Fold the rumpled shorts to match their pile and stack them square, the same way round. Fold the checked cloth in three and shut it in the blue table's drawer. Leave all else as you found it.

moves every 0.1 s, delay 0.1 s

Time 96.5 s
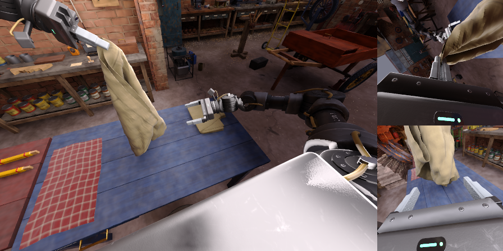C551 R498616360404527492492500600110e616574331 L442537352586551499459571558003e384511276

L500501501500510499500
L500501501500510499500
L500502501500509500500
L500501501500507500500
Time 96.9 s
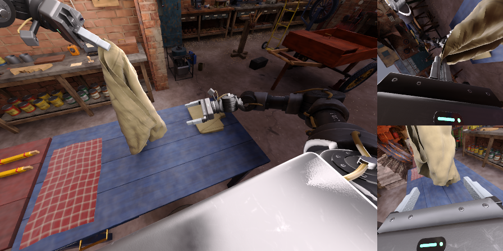C552 R498616360404527492492500600110e616574331 L442537353586550488467571562003e390514282

L501500500500505500500
L500499499
hold
hold
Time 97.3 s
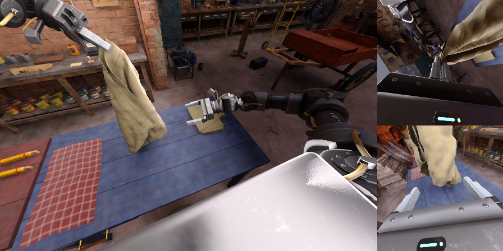C552 R498616360404527492492500600110e615574331 L442538353585551483470571564003e392515284

hold
hold
hold
hold
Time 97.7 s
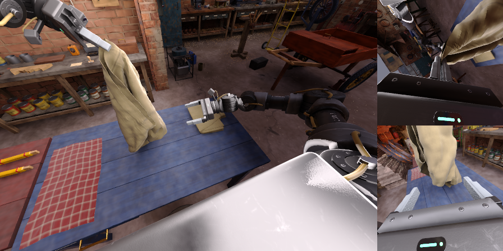C552 R498616360404527492492500600110e616574331 L442538353585551483470571564003e392515284

hold
hold
hold
hold
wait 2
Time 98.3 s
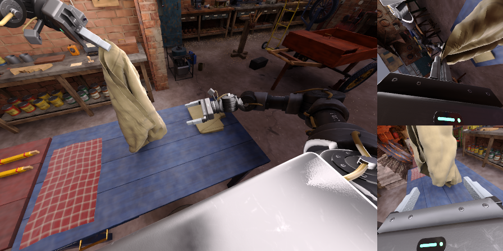C552 R498616360404527492492500600110e616574331 L442538353585551483470571564003e393515284

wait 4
R495498498500498501495
R490497495500497501484
R484496493500495501500
R479495490500493501471
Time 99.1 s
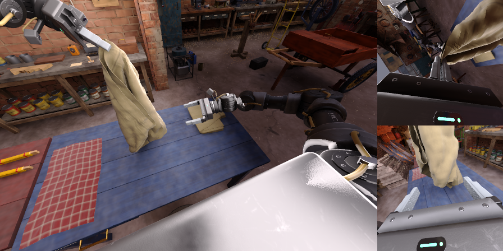C552 R495615359404526489489500599102e613575333 L442538353585551483470571564003e392515284

R475494489500491501500
R474493488500491501486
R473492487500490501500
R473493487499490501487
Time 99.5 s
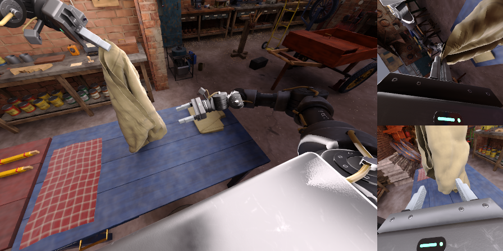C552 R484612354406524475474500597067e603576338 L442538353585551483470571564003e393515284

R472493486499490501500
R473493487500491501489e473496513
R475493488500492501500
R478494489500492501495
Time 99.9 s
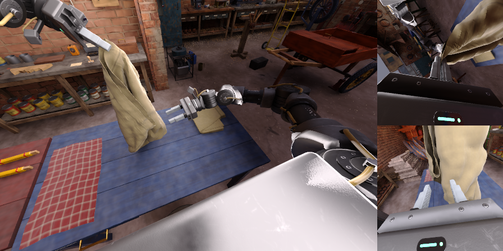C552 R473609348410523463462500592043e592575344 L442538353585551483470571564003e393515284

R483496491500494501500
R488497494500496500500
R494498497500498500500
hold
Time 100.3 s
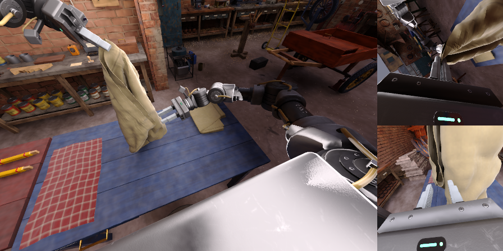C552 R467608346413522457456500590038e585575346 L442538353585551483470571564003e393515284

hold
R498500498
R496501497
R492502496
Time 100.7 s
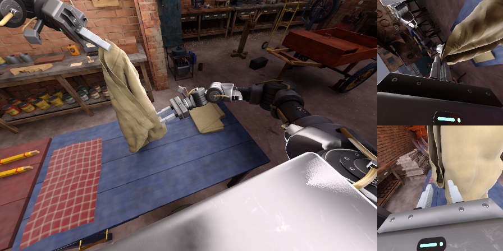C552 R466608345413522457455500590038e585576346 L442538353585551483470571564003e392515284

R490502495
R487502493
R487502492
R486503492
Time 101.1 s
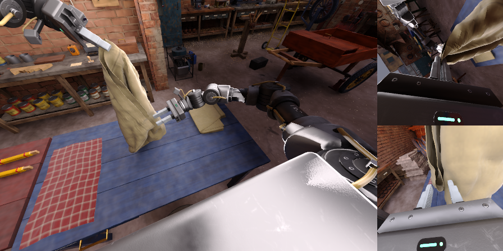C552 R461610342413522457455500589038e581577346 L442538353585551483470571564003e393515284

R487503492
R487503493
R489502494
R491501495
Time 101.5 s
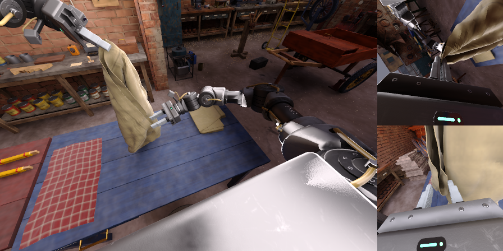C552 R455611340413522457455500589038e577579347 L442538353585551483470571564003e393515284

R494501496
hold
hold
hold
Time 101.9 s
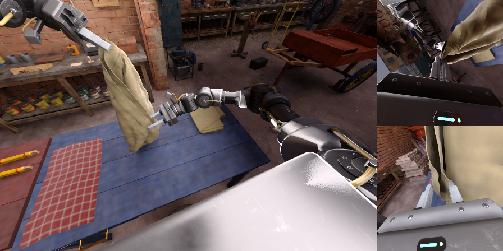C551 R454611339413522457455500590038e575580347 L442538353585551483470571564003e393515284

hold
R500499500500500500487
hold
hold
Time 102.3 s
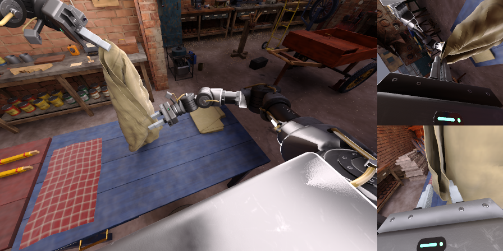C552 R454611339413522457455500590025e575580347 L442538353585551483470571564003e393515284

R500500499
R500500499500500500490
R500500499500500500490
R500500500500500500497
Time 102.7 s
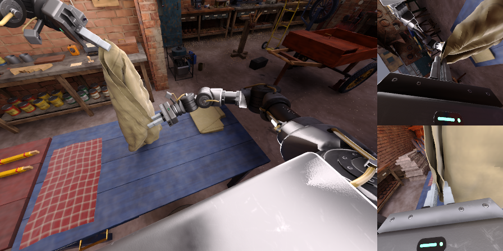C552 R454611339413522457455500590011e575580347 L442538353585551483470571564003e393515284

hold
hold
R500499499500500500494
R500499499500500500494
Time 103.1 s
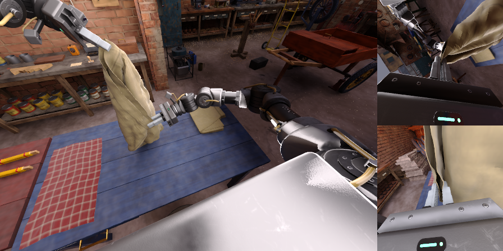C552 R454611339413522457455500590004e575580347 L442538353585551483470571564003e393515284

hold
hold
hold
hold
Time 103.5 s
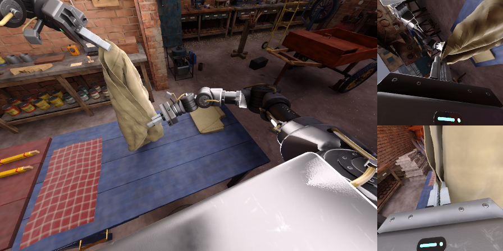C552 R454611339413522457455500590004e575580347 L442538353585551483470571564003e393515284

hold
hold
hold
hold
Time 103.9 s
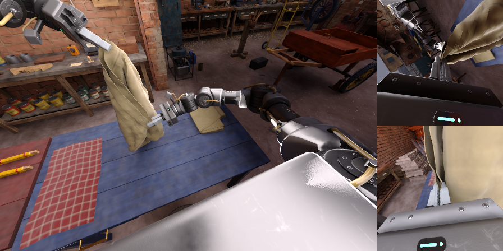C552 R454611339413522457455500590004e575580347 L442538353585551483470571564003e393515284

hold
hold
hold
hold
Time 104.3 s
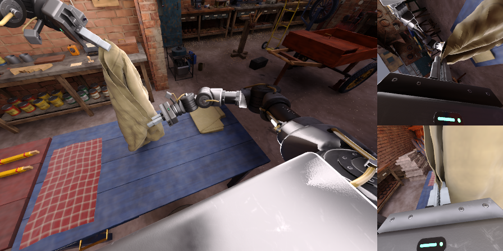C552 R454611339413522457455500590004e575580347 L442538353585551483470571564003e393515284

hold
hold
hold
hold
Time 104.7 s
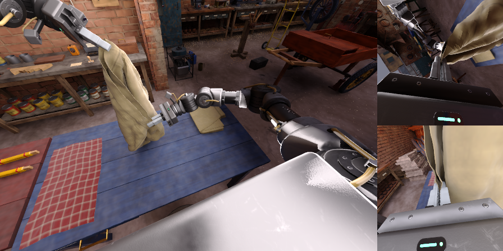C552 R454611339413522457455500590004e575580347 L442538353585551483470571564003e393515284

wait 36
R501499500501500499500 L500500499499498499500
R503497501502501498500 L499501499498495499500
R505495502504502497500 L498502498497492499500
R506493503505502496500 L498502497497490499500
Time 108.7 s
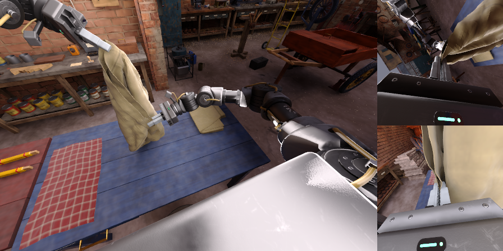C552 R455610339413525458457498590004e576578347 L442538353586549487467573560003e389514282

R506492504505502495500 L498502497497488499500
R507490504505503494500 L497503497496486500500
R508491504506503494500 L497504498495485500500
R508491504506503494500e507479503 L497503498495486499500
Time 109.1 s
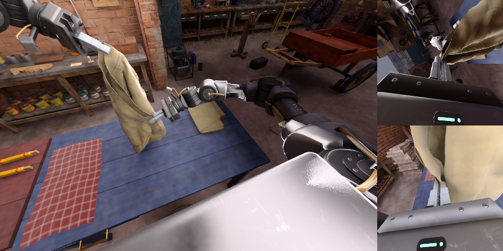C551 R459606342414537465460494592004e580571348 L441540352587549503456577547003e381513274

R508491505506503494500 L497503498496486499500
R508491504506503494500 L496503498496486499500
R507490504506503494500 L496504497495485499500
R507490504506503494500 L496504497495485499500
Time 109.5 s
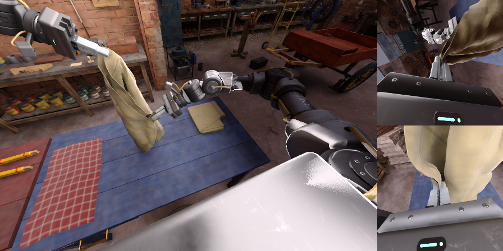C552 R461603343416546472463490593004e582563349 L439542351586548516449580533003e373514267

R507490505506503495500 L497504498496486499500
R508491505506503495500 L496504498496486499500
R508491504506502494500 L496504498496486500500
R508490505506503494500 L496504497495486500500
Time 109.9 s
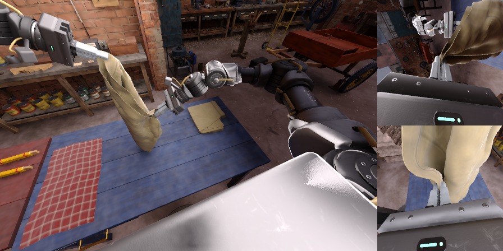C552 R464599346419554479466484593004e583556349 L438544350582549531445582517003e368515260

R508490505506503494500 L496504497495486499500
R509490505506503494500 L496504497495485499500
R508490504506503494500 L496503497496485499500
R508491504506503494500 L496504497496486499500e495496488
